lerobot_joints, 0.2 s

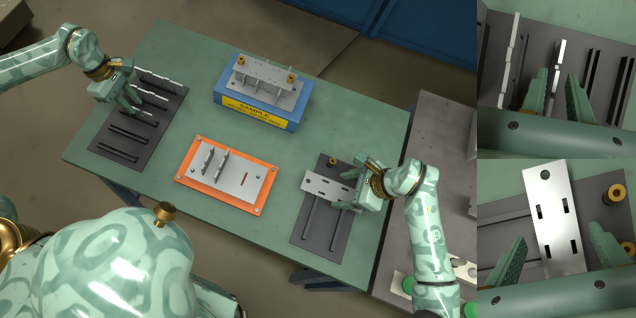R joints 66 57 -49 94 -120 106 -94, 523 -296 55, 0 42 -91, 100 -1 0, 76. L joints 102 64 -96 95 -92 86 -90, 518 301 79, -1 -43 -90, -100 1 0, 23. Torso joints 241. Base. Camera 176 -101 859, 37 10 -92, 38 -92 5
{"right_j1.pos": 65.7, "right_j2.pos": 57.4, "right_j3.pos": -49.0, "right_j4.pos": 93.7, "right_j5.pos": -120.0, "right_j6.pos": 106.2, "right_j7.pos": -93.8, "right_grip.pos": 69, "left_j1.pos": 102.5, "left_j2.pos": 64.2, "left_j3.pos": -96.2, "left_j4.pos": 94.6, "left_j5.pos": -92.2, "left_j6.pos": 85.9, "left_j7.pos": -89.8, "left_grip.pos": 21, "t1.pos": 241.3, "forward.pos": 0.0, "left.pos": 0.0, "turn_left.pos": 0.0}

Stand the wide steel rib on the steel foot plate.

{"right_j1.pos": 65.7, "right_j2.pos": 57.4, "right_j3.pos": -49.0, "right_j4.pos": 93.7, "right_j5.pos": -120.0, "right_j6.pos": 106.2, "right_j7.pos": -93.8, "right_grip.pos": 69, "left_j1.pos": 100.6, "left_j2.pos": 64.1, "left_j3.pos": -96.3, "left_j4.pos": 94.4, "left_j5.pos": -92.2, "left_j6.pos": 83.8, "left_j7.pos": -89.6, "left_grip.pos": 21, "t1.pos": 241.2, "forward.pos": 0.0, "left.pos": 0.0, "turn_left.pos": 0.0}
